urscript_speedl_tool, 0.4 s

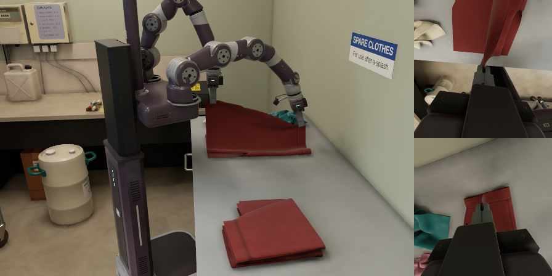R 433 610 1633, 28 96 -1, -4 0 -100, 5. L 20 499 1658, -1 100 -1, -4 -1 -100, 4. Base. Camera 1534, -1 38 92, 100 2 0

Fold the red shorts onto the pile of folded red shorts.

speedl(in_tool([-0.008, -0.036, 0.039, 0.02, 0.08, -0.04]), a=5) # right
rq_move(243) # right
speedl(in_tool([-0.002, -0.095, 0.088, -0.24, -0.01, -0.02]), a=5) # left
rq_move(244) # left
set_base([0.000, 0.000, 0.000])
